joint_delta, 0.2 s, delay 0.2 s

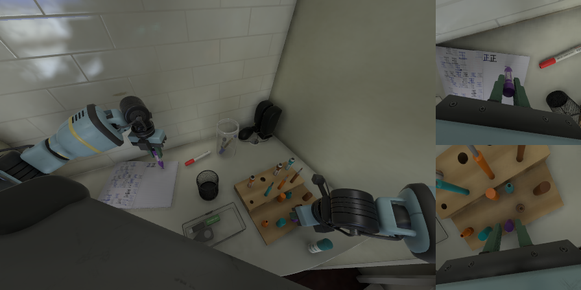R joints 122 45 -126 127 -121 55 -116, 414 -180 55, 21 11 -97, 47 -88 0, 30. L joints 63 61 -38 110 -110 100 -129, 448 378 107, -1 0 -100, 25 -97 0, 19. Torso joints 415. Base. Head 19 48. Camera 184 26 570, 63 22 -74, 32 -95 0

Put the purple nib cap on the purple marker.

R457505523487476509495500 L485512503516503490507481 B500500500 E499500
